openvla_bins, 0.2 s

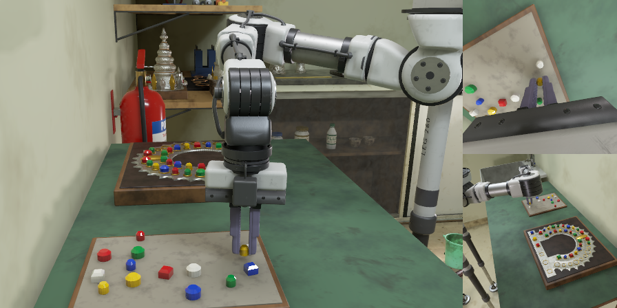R 19 133 688, -1 96 27, 100 3 -6, 13. Base. Camera 364, 1 -96 -28

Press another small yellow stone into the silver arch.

123 99 132 128 130 129 0 128 128 128
